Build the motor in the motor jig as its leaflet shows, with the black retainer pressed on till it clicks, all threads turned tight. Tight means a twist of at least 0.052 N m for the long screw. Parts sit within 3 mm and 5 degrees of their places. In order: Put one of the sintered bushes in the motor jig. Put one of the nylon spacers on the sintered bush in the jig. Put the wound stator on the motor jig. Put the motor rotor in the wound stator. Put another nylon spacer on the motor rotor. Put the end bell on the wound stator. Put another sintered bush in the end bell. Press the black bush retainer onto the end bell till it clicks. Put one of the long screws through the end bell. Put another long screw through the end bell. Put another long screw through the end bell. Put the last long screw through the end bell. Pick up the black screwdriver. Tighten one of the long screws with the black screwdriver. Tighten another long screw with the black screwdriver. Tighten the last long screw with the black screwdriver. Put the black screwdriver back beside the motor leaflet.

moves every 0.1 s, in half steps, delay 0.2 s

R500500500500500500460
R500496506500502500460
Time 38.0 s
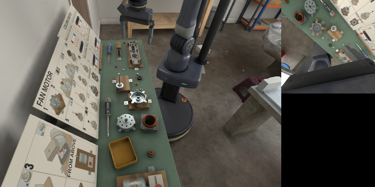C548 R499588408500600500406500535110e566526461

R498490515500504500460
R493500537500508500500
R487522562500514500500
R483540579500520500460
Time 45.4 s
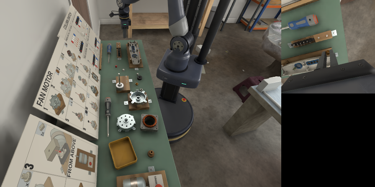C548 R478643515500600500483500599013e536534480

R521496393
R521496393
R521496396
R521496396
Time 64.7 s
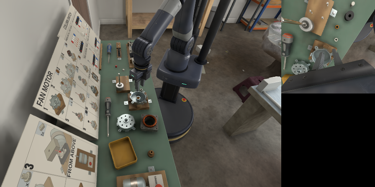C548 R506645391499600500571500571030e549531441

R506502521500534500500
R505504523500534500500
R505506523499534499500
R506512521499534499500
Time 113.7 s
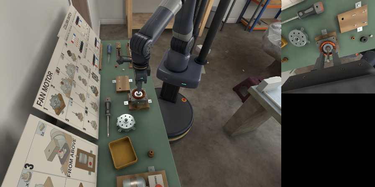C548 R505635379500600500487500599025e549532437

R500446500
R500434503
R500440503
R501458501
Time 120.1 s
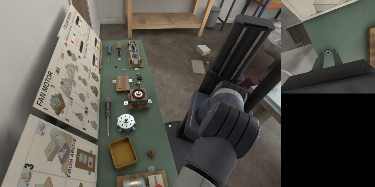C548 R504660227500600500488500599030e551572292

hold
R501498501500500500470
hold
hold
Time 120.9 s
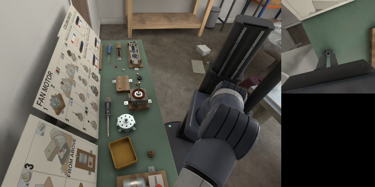C548 R504661227500600500488500599013e551572292

hold
R500482503
R500462503
R500438508
R501422516
R502414537
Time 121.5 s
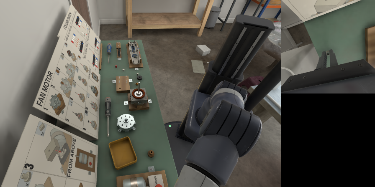C548 R504656228500600500488500599013e551571292

R502420558
R501436581
R502454596500498500500
R499470605
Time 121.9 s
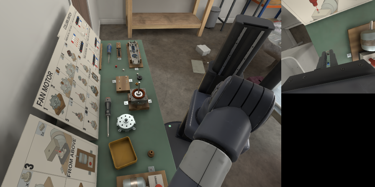C548 R504639237500600500488500599013e554559300

R500480609
R502484610
R502484610501498499500
R502484610
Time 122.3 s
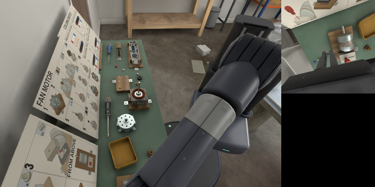C548 R504633260500600499487501599013e559545316

R500486609
R500486609
R502484610
R500484609501498501500
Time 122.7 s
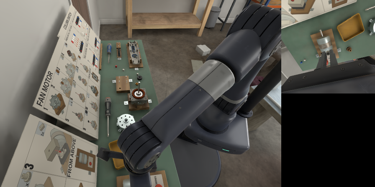C548 R504629287500600499486501599013e566535333

R500484609
R500484609
R502484608
R502486608
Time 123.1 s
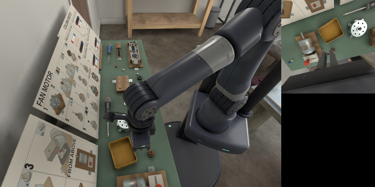C548 R504626308500600499485501599013e572531342

R499486608501498499500
R499484610
R500484609
R501486606
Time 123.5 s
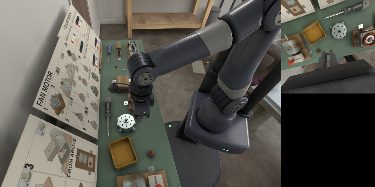C548 R504622336500600499484501599013e580528352

R499486608
R498484606503498500500
R499484605
R498486600
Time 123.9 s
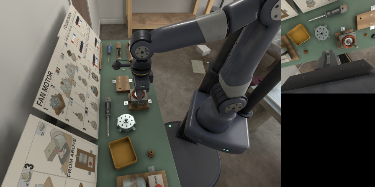C548 R504619360500600500483500599013e582527357

R498490592500500500500
R499506561
R497520532
R498520510
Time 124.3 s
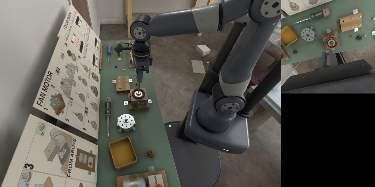C548 R504618378500600499483501599013e581528360

R500514503
R500510500
R500508500
hold
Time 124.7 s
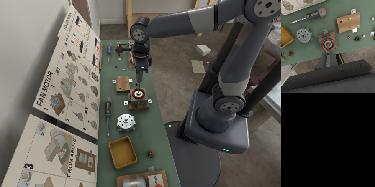C548 R504622380500600500483500599013e579528361

hold
R499500499
hold
hold
R501500499
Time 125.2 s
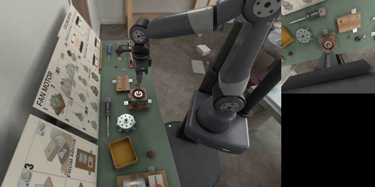C548 R504623380500600500483500599013e579528361

hold
R500502500
R500504500
R501506499
R501510499
R500512500
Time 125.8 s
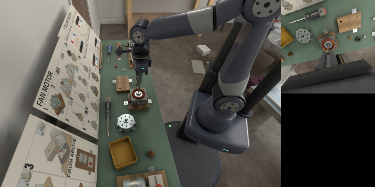C548 R504623380500600500483500599013e579528361

R500500500
R501500499
hold
hold
hold
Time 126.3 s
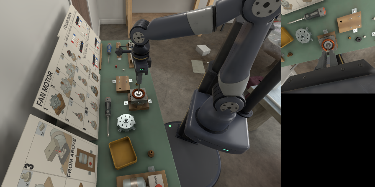C548 R504624380500600500483500599013e578528361

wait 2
R500498500
R500496500
R503496500
R504498502
R504504502
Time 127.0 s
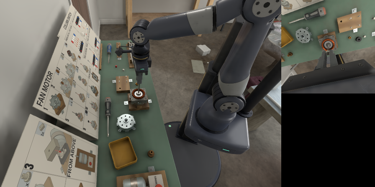C548 R504623380500600500483500599013e579528361

R503508500
R500510500
R500512500
R500510500
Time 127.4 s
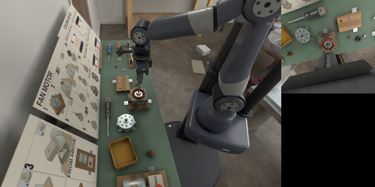C548 R505624380500600500483500599013e578528361

hold
hold
hold
hold
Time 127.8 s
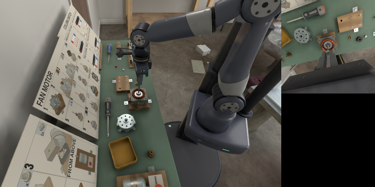C548 R505626380500600500483500599013e578528361

hold
R500500497
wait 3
R501510499
R501522499
R500536500
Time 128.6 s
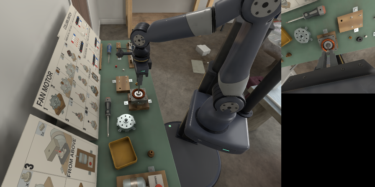C548 R505627380500600500483500599013e578528361

R500546500
R500550500
R500546500
R500538500
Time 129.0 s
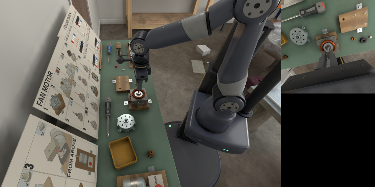C548 R505635380500600500483500599013e574529362

R501528499
R501514499
hold
hold
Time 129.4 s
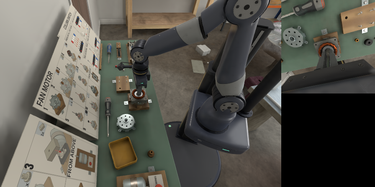C548 R505642380500600500483500599013e569531363

R500500500
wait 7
R500500500500500500511
hold
hold
hold
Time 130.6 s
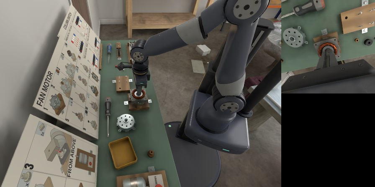C548 R505642380500600500483500599015e569531363

R501496499
R501486499
R501472499
R501450499
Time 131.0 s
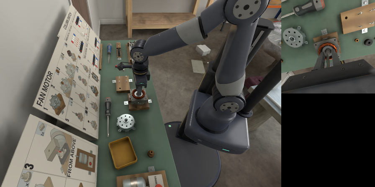C548 R505642380500600500483500599024e570531363

R501432499
R500422500
R497424494500500500540
R488438470500500500540
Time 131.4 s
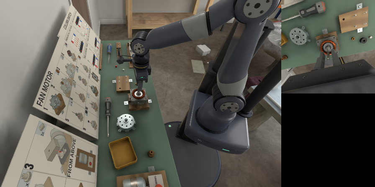C548 R505632380500600500483500599024e575529362

R478458444500500500540
R470494427500498500540
R466524420500498500540
R465540418500500500540
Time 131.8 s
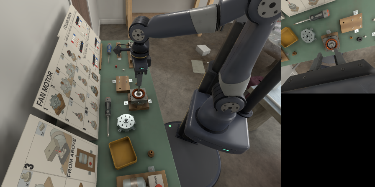C548 R501618372500600500483500599051e579528359

R466546422500500500540
R473554433
R478560447
R484564463
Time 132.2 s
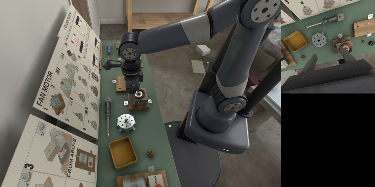C548 R495626356500600501482499598082e571530356

R491564476
R495562486
R497556494
R500540497
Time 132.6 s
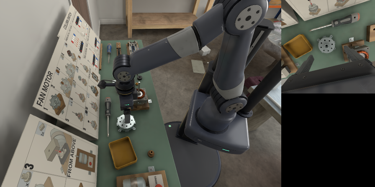C548 R491639347500600501482500598104e561534353

R501526499
R500516500
R500508500
R500502500
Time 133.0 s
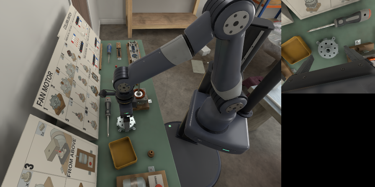C548 R491650346500600500482500598104e555536352

hold
hold
hold
hold
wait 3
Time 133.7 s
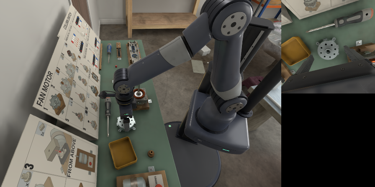C548 R490650346500600500482500598104e555537352

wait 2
R503514500500502500500
R506528500
R504534499
R501532499
R501520499
hold
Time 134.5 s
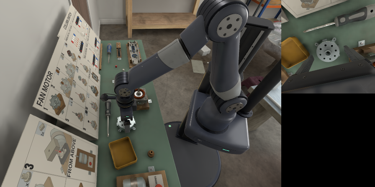C548 R491656346500600500483500599104e551539352

R501500501
R501500501500500500460
R500500500500500500460
R500498500500500500460
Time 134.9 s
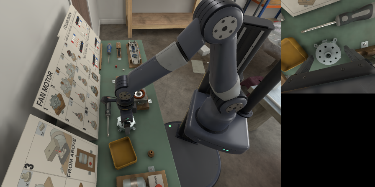C548 R491658346500600500483500599104e551539351

R500498500500500500460
R500500500500500500460
R501500499500500500490
R501500499500500500490
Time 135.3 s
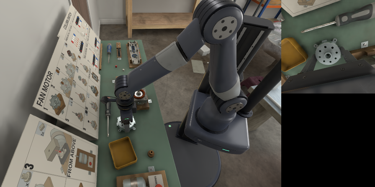C548 R491658346500600500483500599078e551539351

R501500501500500500490
R501500501
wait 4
R501484499
R501464499
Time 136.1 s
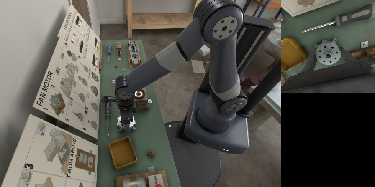C548 R491658346500600500483500599077e551539351

R500440500
R500422500
R500414500
R501410501
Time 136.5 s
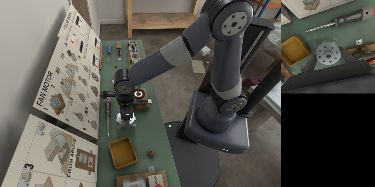C548 R491648346500600500483500599077e555536352

R504410507
R508412517
R517420539500502500500
R525434562
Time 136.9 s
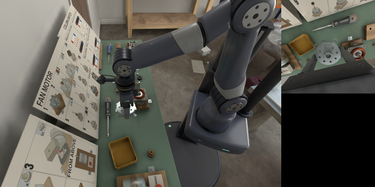C548 R492628347500600500483500599077e566532353

R534454580500502500500
R538474593
R540486596501502499500
R536494589501504499500
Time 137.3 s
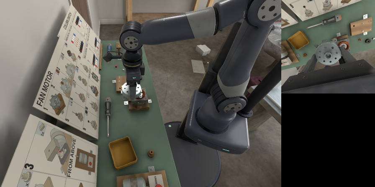C548 R498616362499600500484500599077e577529357

R526514563
R514532536
R505538514
R500532503
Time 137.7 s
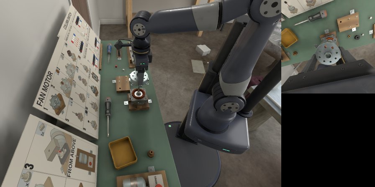C548 R504617379500600500486500599077e582528360

R500524500
R500514500
R500508500
R501506499
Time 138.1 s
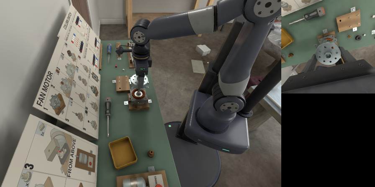C548 R505623380500600500486500599077e579528361

R501504499
hold
hold
hold
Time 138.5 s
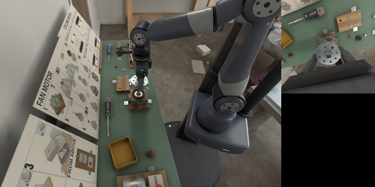C548 R505624380500600500486500599077e579528361

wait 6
R500502500
R500506500
R500510500
R500510500
R500510500
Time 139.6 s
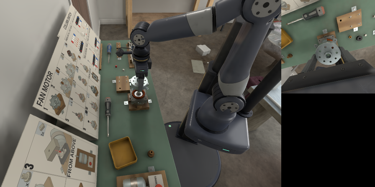C548 R504626380500600500486500599077e578528361

R500510500
R500510500
R500508500
hold
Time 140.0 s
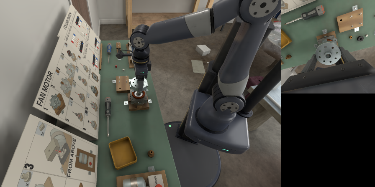C548 R504628380500600500486500599077e577529361

hold
R501498499
hold
R501506499
R500518500
R500530500
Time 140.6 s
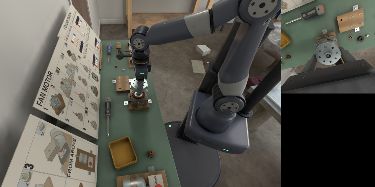C548 R504629380500600500486500599077e576529361

R500542500
R499542499
R500536497
R501522499
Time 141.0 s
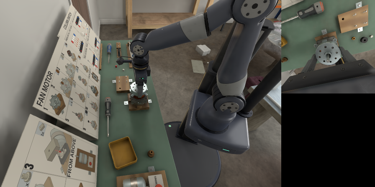C548 R504637380500600500486500599077e573530362

hold
hold
hold
hold
